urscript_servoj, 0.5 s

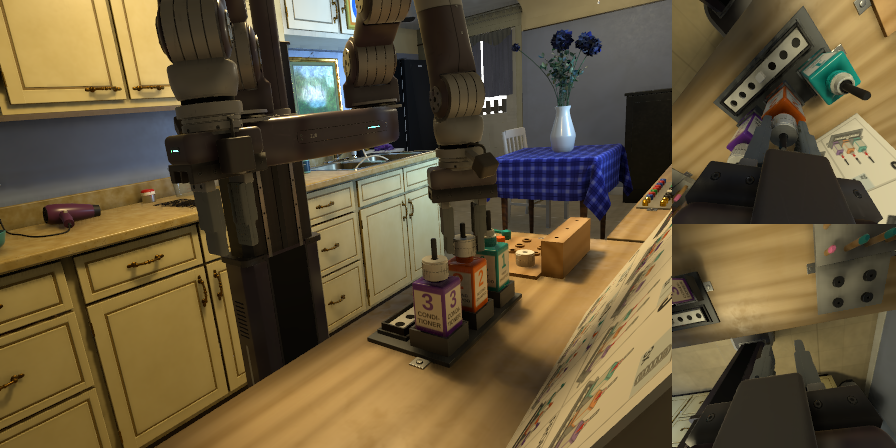R joints 39 15 33 116 0 16 -40, 285 -374 228, -1 1 -100, 1 -100 -1, 30. L joints -34 51 14 98 0 18 163, 391 -31 137, 0 0 -100, 77 63 0, 35. Torso joints 887. Base. Camera 715 -634 347, -69 69 -23, 72 68 -11
servoj([0.6889, 0.2669, 0.5754, 2.0208, 0.0021, 0.2869, -0.7056]) # right
rq_move(173) # right
servoj([-0.5861, 0.8838, 0.2365, 1.7148, -0.0030, 0.3087, 2.8446]) # left
rq_move(160) # left
set_torso([0.887])
set_base([0.000, 0.000, 0.0000])

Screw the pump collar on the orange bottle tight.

servoj([0.6883, 0.2671, 0.5754, 2.0206, 0.0017, 0.2870, -0.7045]) # right
servoj([-0.5863, 0.8797, 0.2473, 1.7121, -0.0102, 0.3004, 2.2929]) # left
rq_move(169) # left
set_base([0.000, 0.000, -0.0003])
